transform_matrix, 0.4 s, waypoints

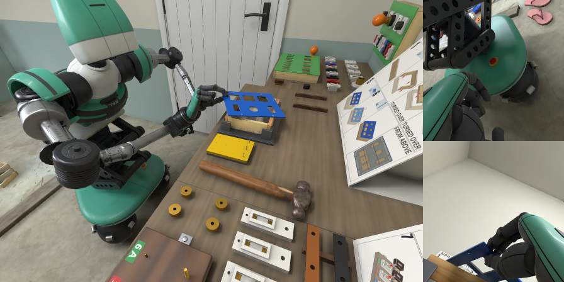R 649 63 881, 94 33 7, -9 4 100, 0, tips 14 42 124, 22 54 125, 6 52 126, -10 43 55, -22 42 50. L 299 333 427, 0 0 -100, 77 64 0, 28, tips 17 -17 107, 16 -76 108, 6 -43 74, -10 -40 66, -21 -39 59. Base. Camera 857 -529 1185, -31 72 -62, 92 39 -2
right matrix: -0.322 -0.091 0.942 0.649 0.945 0.038 0.326 0.063 -0.065 0.995 0.074 0.881; gripper: 0.000; thumb: 0.014 0.042 0.124; index: 0.022 0.054 0.125; middle: 0.006 0.052 0.126; ring: -0.010 0.043 0.055; little: -0.022 0.042 0.050
left matrix: -0.640 0.768 0.003 0.299 0.768 0.640 -0.001 0.333 -0.003 0.002 -1.000 0.427; gripper: 0.028; thumb: 0.017 -0.017 0.107; index: 0.016 -0.076 0.108; middle: 0.006 -0.043 0.074; ring: -0.010 -0.040 0.066; little: -0.021 -0.039 0.059
base: 0.000 0.000 0.000

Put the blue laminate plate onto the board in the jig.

right matrix: -0.321 -0.091 0.943 0.649 0.944 0.043 0.326 0.064 -0.070 0.995 0.072 0.858; thumb: 0.020 0.078 0.105; index: 0.019 0.034 0.115; middle: 0.005 0.034 0.114; ring: -0.010 0.043 0.056; little: -0.021 0.041 0.051
left matrix: -0.640 0.768 0.003 0.299 0.768 0.640 -0.001 0.334 -0.003 0.002 -1.000 0.427; thumb: 0.016 -0.017 0.107; index: 0.017 -0.076 0.108
